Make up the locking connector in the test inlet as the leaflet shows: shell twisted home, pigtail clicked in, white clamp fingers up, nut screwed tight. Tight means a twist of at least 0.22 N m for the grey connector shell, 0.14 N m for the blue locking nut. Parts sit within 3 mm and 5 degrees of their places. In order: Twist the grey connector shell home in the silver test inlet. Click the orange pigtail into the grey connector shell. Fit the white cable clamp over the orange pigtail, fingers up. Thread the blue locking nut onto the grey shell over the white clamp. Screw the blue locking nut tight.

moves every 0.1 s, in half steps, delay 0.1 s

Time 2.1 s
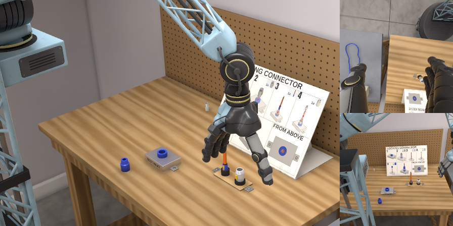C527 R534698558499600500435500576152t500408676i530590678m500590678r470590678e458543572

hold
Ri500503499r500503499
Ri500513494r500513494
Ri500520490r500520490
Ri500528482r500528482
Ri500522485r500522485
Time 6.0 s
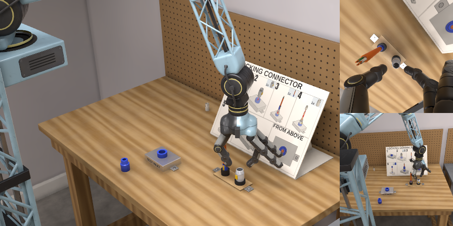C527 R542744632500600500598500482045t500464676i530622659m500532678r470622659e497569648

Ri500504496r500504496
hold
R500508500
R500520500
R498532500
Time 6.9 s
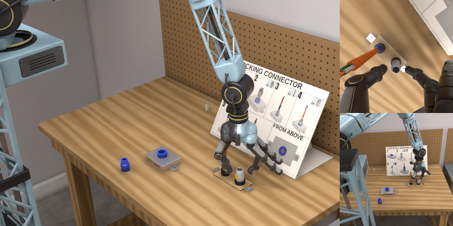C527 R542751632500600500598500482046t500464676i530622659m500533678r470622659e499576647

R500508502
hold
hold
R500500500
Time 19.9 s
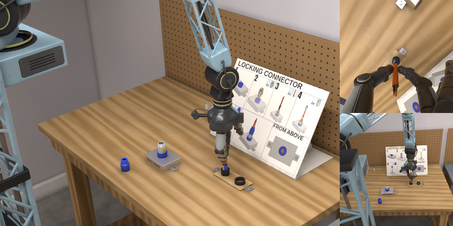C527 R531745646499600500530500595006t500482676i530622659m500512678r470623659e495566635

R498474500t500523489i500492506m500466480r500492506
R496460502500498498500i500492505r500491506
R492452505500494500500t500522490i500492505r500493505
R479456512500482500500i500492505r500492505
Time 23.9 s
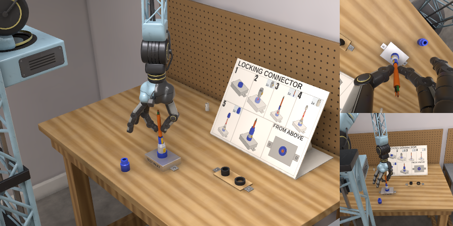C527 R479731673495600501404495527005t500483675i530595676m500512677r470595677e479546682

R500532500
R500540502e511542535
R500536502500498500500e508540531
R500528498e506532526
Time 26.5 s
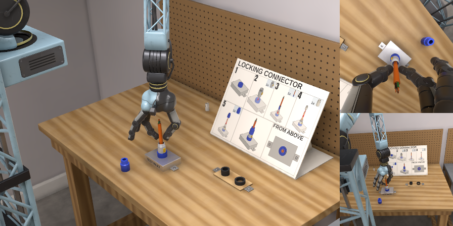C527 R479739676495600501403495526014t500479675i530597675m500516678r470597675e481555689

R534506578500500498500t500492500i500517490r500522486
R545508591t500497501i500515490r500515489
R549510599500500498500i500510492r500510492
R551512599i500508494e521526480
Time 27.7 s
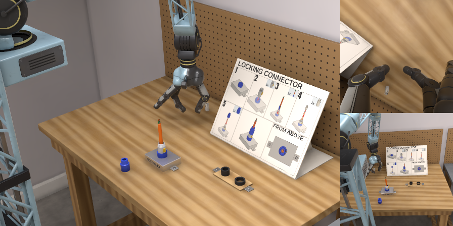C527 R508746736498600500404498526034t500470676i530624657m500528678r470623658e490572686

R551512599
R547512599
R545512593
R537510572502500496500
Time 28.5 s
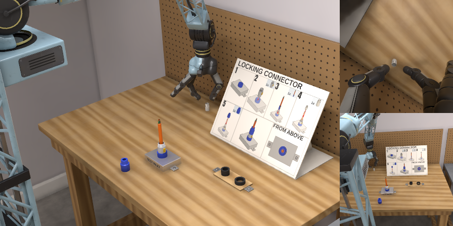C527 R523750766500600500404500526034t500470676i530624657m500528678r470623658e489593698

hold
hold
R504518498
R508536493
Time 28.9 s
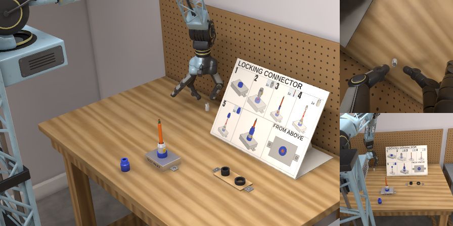C527 R523750766500600500404500526034t500470676i530624657m500528678r470623658e489593698

R506544494
R502536498
R500522500
hold
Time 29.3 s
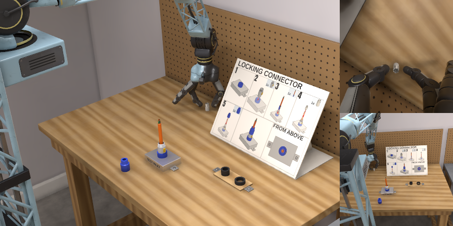C527 R524758765500600500404500526034t500470676i530624657m500528678r470623658e490600698

R500502500
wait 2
Rt500504500m500497501
Rt500508500m500494501
Rt500511500m500491500
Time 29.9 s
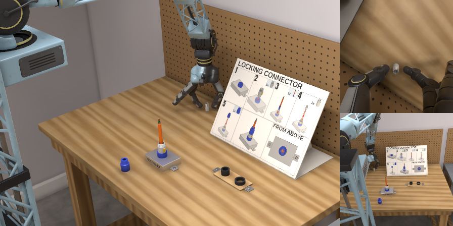C527 R524759765500600500404500526034t500471676i530624657m500528678r470623658e490601699

Rt500512500m500489500
Rt500506500m500494500
Rt500505500m500495500
Rt500503499m500495498r500501499
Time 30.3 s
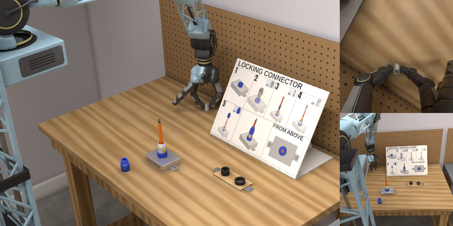C527 R524759765500600500404500526014t500481676i530624657m500518679r470623658e490601699

Rt500507497i500496503m500489495r500498501
Rt500511495i500493506m500482492r500494505
Rt500512495i500493506r500492507
R500490500i500492506m500482493r500493505
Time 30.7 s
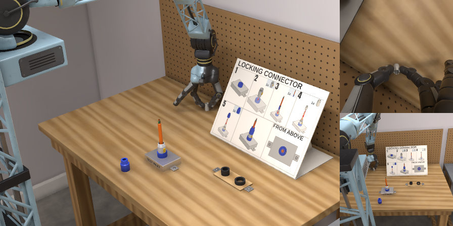C527 R524759765500600500404500526011t500483676i530620661m500517678r470617664e490601699

R500474498i500492506r500494504
R493458484i500492506r500495503
R481450461t500510496i500492505m500485494r500493504
R470450438500502502500t500508497i500492505m500487495r500493505
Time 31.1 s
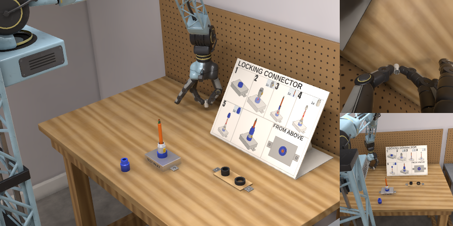C527 R522751762500600500404500526010t500483676i530610669m500516678r470608670e490592696

R460458421500504502500t500507497i500493504m500489496r500492504
R455464409498504502500t500508497i500492504m500487495r500495503
R453464407498504502500t500507497m500489496r500499500
R455462407500504504500t500509497i500494503m500487495r500498501e498430450
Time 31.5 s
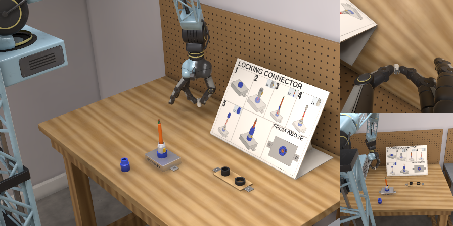C527 R515744746500600500404500529011t500483676i530602673m500517678r470601674e490579691

R455460409500504504500t500510496i500494502m500485494e496432448
R457458407498506504500t500511496i500495502m500483493e491432453
R454458411m500482493r500498501e485432459
R454458411500504502500r500498501e483434457
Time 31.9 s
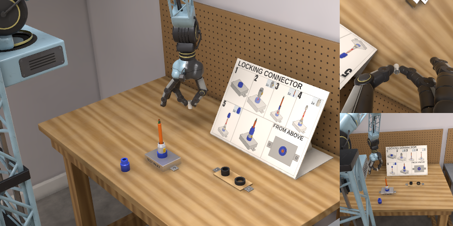C527 R504734724498600501405498532010t500483676i530595676m500516678r470599675e487559680

R455458409500504502500t500509496m500485494
R457458409500504502500t500511496m500484494
R456458411498504504500m500483493r500499500
R456458413498504504500t500510496m500485494r500499500
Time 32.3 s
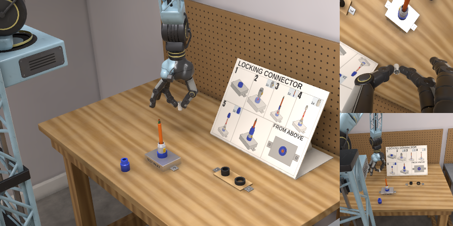C527 R495725705498600501406497535010t500483676i530594676m500516678r470598675e482546672

R456456411500506502500t500508497m500487495r500499500
R458454411500504502500t500507497m500489495r500497501
R456452413498504502500t500508497m500487495
R458454415498504502500t500509496m500485494
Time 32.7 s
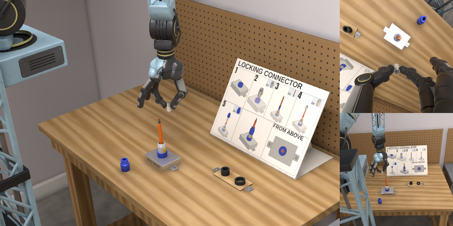C527 R487717689497600502407497538010t500483676i530594676m500517678r470596676e477536666

R460462417500504502500t500511496m500483493
R467482436m500482493
R481508463t500509496m500485494
R495522488498500502500t500510496m500483493
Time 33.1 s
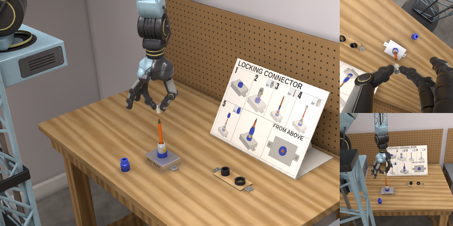C527 R479711673497600503408496540010t500483676i530594676m500517678r470595676e472527658

R500518500t500507498m500488496
R500508498t500505498m500492497
Ri500501500r500501499
Ri500502499r500502499
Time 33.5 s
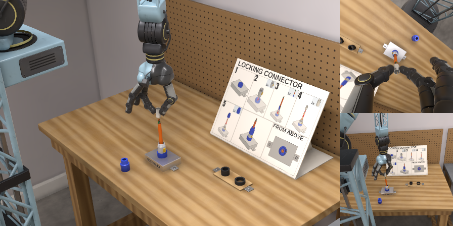C527 R479714673496600502408495540011t500483676i530594676m500517678r470595676e473529659

Ri500502499
hold
hold
R500510500
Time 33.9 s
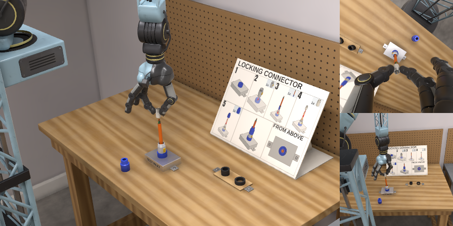C527 R479714673496600502408496540011t500483676i530596675m500517678r470596675e473530660

R502520498502500502500
R500526498
R502522498
R498518500
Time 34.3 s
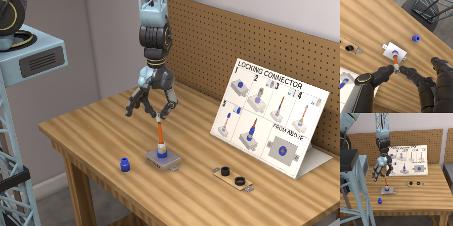C527 R479718672495600502408494540011t500483676i530597675m500517678r470596675e476533660

R498514504
R500512500
R502510500
hold
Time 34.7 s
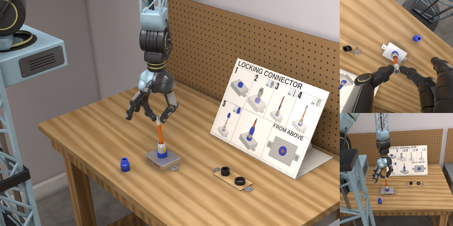C527 R479721673495600503408494540011t500483676i530597675m500517678r470596675e477536664

R500502500
hold
hold
hold
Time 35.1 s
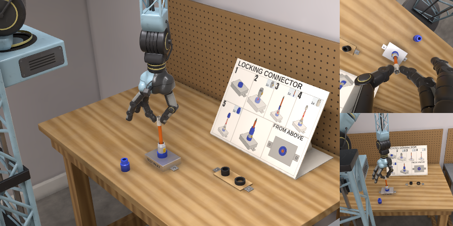C527 R479721673495600503408494540011t500483676i530597675m500517678r470596675e478537665

R500518500
R500536500
R500550502
R500554500
R500556500i500501500m500490497r500501500
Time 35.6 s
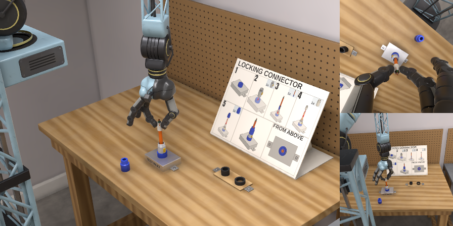C527 R479728673495600503408494540011t500483676i530597675m500517678r470596675e480543672

R500552500t500506498i500500501m500490496r500499500
R500538500t500507497i500499501m500488495
R500522500t500509497i500498501m500486495r500498501
R498514500t500507498m500489496
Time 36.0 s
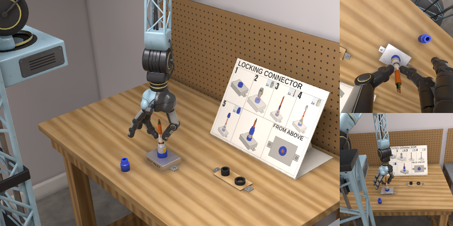C527 R479738673495600503408494540011t500483676i530597676m500517678r470596676e483554681

R500512500t500505498i500498500m500492497r500499501
R500508500i500500499r500501500
Ri500501499
Ri500502499m500490497
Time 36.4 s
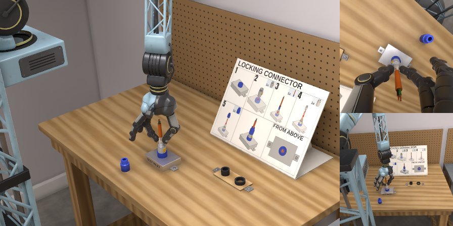C527 R479741673495600502408494540011t500483676i530594676m500517678r470595676e484556684

Rm500491497r500501499
Ri500502500
hold
Rt500504499m500493498
R500500500500498500500t500501499i500499500m500498499
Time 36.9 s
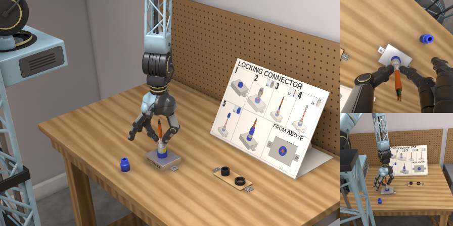C527 R479741673495600502408494540011t500483676i530598675m500517678r470597675e484556684

Rt500499500i500498500m500501500r500500501
R500500500500498500500
Rt500499500m500501500
Rt500499500r500499500
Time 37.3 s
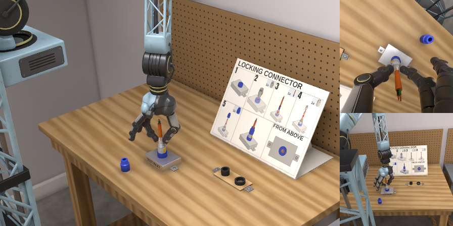C527 R479741673495600502408494539015t500481676i530596675m500519678r470597676e484556684

R498502498t500497500m500503500
R491500481t500491500i500510495m500507500r500509495
R481500463t500489500i500519489m500509500r500517490
R467504458500484498500t500488500m500511500r500520488
R453508463500466498500t500488500i500515490m500511500r500516489
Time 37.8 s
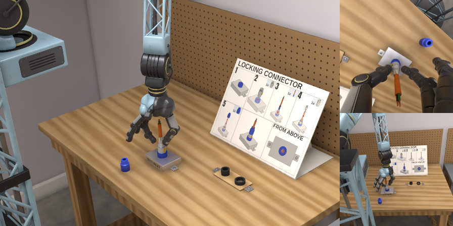C527 R477741669495600502408494539026t500475676i530604671m500524678r470604672e484557685

R444508474500450496500i500510493m500507500r500512490
R442510478502442496500i500508494r500508493e464560613
R440512478502438496500i500507495e462566609
R440514480500438496500i500505496e455576605
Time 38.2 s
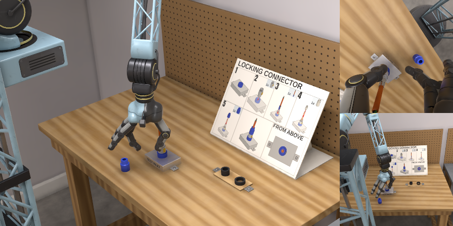C527 R467742663496600502400496507047t500464676i530620661m500534678r470621660e478567705

R445512492500438496500e445576606
R452510505500438496500r500501499
R459510511500440496500i500502498
R463512513498440496500
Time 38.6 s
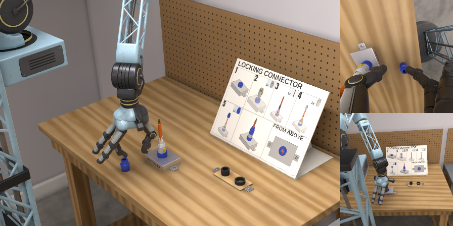C527 R455745660497600502408498462048t500463676i530622659m500534678r470624657e467582726

R465512515498440496500
R467510516500444498500
R475506512500456498500
R482504507500470498500
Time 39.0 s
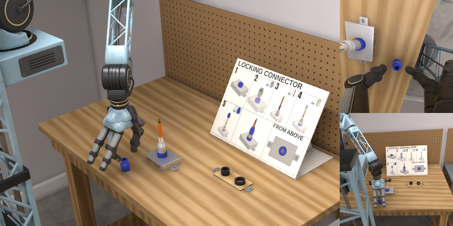C527 R448747663499600500433499426048t500463676i530623659m500534678r470625657e450595744

R490504503500484498500
R496502502
hold
hold
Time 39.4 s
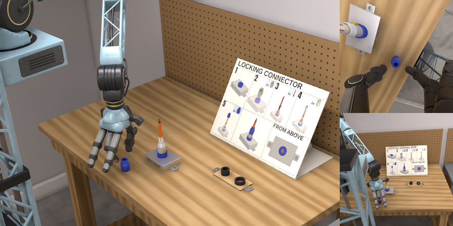C527 R446748664500600500444500417048t500463676i530623659m500534678r470625657e443599749

R502514500
R504528500
R504538498
R504538498
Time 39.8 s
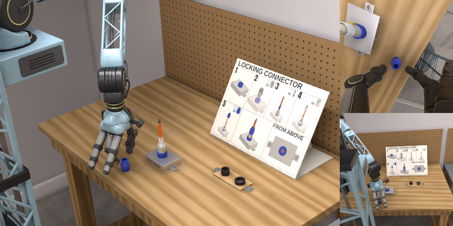C527 R446751664500600500444500417048t500463676i530623659m500534678r470625657e443602749

R502536498
R502528500e508522495
R500516500e508512497
R500506500e504504500
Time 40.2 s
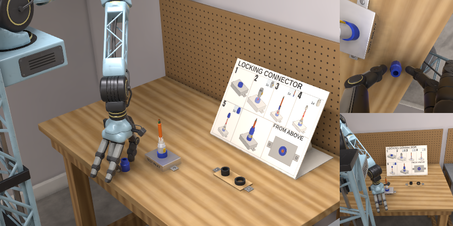C527 R447758664500600500444500417048t500463676i530623659m500534678r470625657e445609748

Re498504500
hold
hold
hold
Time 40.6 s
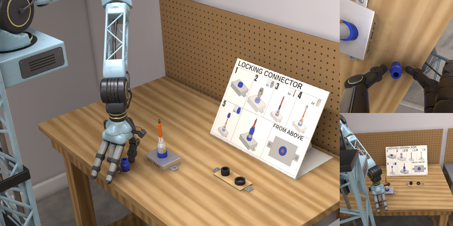C527 R447759664500600500444500417048t500463676i530623659m500534678r470625657e445610748

Rt500502500i500502498m500497500
Rt500506500m500494500
Rt500509500m500491500
Rt500511500m500489500
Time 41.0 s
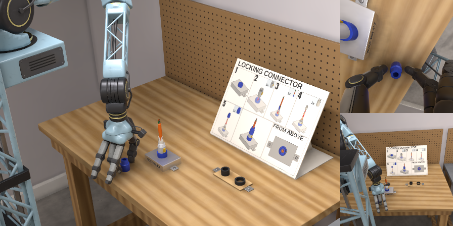C527 R447759664500600500444500417039t500467676i530622660m500529678r470625657e445610748

Rt500506500m500494500
Rt500506500m500494500
Rt500503499m500494498r500500501
Rt500509497i500499500m500484494r500495504
R500498500t500515494i500495504m500476490r500493506
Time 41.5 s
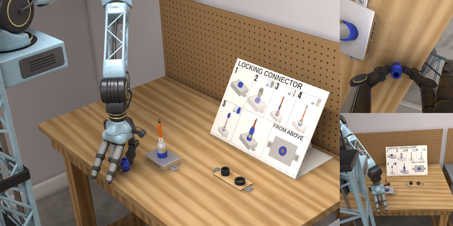C527 R447759664500600500444500417027t500473676i530622660m500524679r470625656e445610748

R500482500t500514495i500492506m500478491r500490509
R504462502t500514495i500494505r500493506
R519442511500506500500i500496503m500478491r500495504
R538430521500514500500i500498501m500477491r500495504
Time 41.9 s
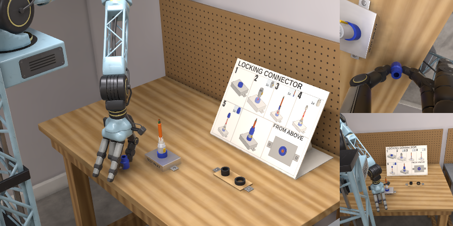C527 R447754665500600500444500417024t500475675i530610669m500522678r470614666e445602748

R554422530500520502500e495390486
R567420533500522502500e464408507
R565420538500524502500i500495503r500499501e460412505
R561422536500524502500e481396481
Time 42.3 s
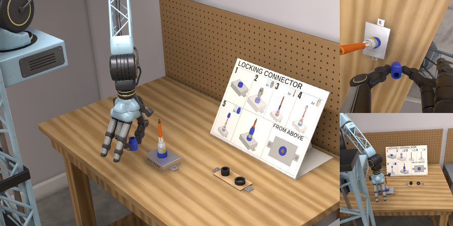C527 R457739670500600500434500425024t500475675i530608670m500522678r470608670e443585747

R564420528500524502500i500494503
R568416519500526500500
R560414504498528500500i500497502m500478491
R551418484498528500500i500495502
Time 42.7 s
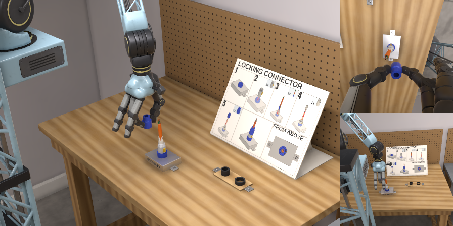C527 R470722676499600500421499439024t500475675i530602673m500522678r470608670e441561740

R536456477498520500500
R521500484500510500500i500498501
R508520495500504500500i500497501
R502514500
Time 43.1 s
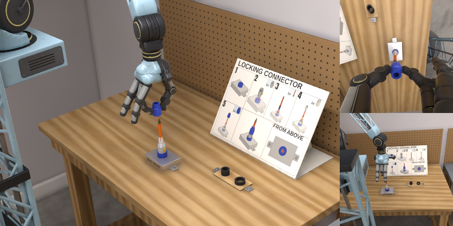C527 R478712673499600500413499451024t500475675i530598675m500522678r470608670e443550732

hold
R500502498
hold
hold
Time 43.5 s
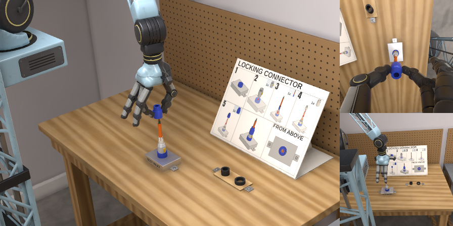C527 R479714673499600500412499452024t500475675i530595676m500522678r470608670e444552732

hold
R500516500498496500500e499522514
R502532502496490500500
R502542504496486500500
